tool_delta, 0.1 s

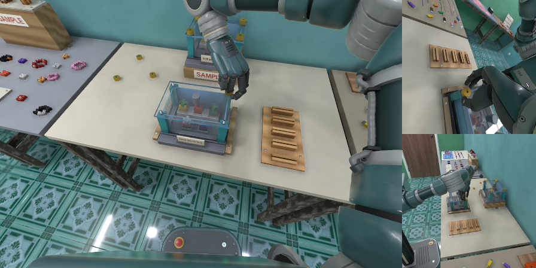R 82 335 371, 0 100 -1, 61 0 -79, 29, tips 15 25 124, 24 69 125, 6 69 125, -10 40 66, -21 39 59. Base. Head 2 57. Camera 454, 0 84 55, 100 0 0

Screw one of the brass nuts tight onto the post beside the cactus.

R500500501500500503491t500504500i500495500m500495500r500500500l500500500 B500500500 E499500
